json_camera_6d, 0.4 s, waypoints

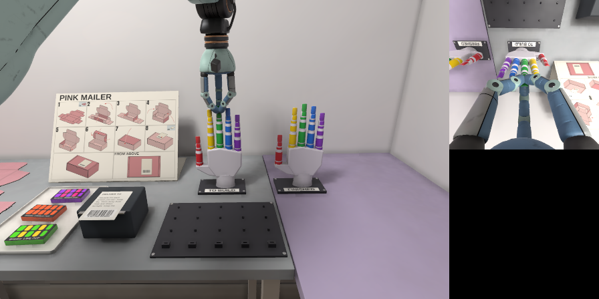R -15 -112 717, 3 93 37, -86 -16 48, 0, tips 0 -6 146, 6 4 147, -8 5 146. Base. Camera 400, -3 -93 -36
{"arm": {"position": [-0.015, -0.112, 0.717], "rotation": [-0.510, 0.331, -0.794, -0.860, -0.165, 0.483], "gripper": 0.000, "thumb": [0.000, -0.006, 0.146], "index": [0.006, 0.004, 0.147], "middle": [-0.008, 0.005, 0.146]}, "base": [0.000, 0.000, 0.000]}

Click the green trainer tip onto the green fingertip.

{"arm": {"position": [-0.016, -0.112, 0.718], "rotation": [-0.510, 0.329, -0.795, -0.860, -0.164, 0.484], "gripper": 0.004, "thumb": [0.000, -0.010, 0.146], "index": [0.009, 0.005, 0.147], "middle": [-0.011, 0.007, 0.146]}, "base": [0.000, 0.000, 0.000]}
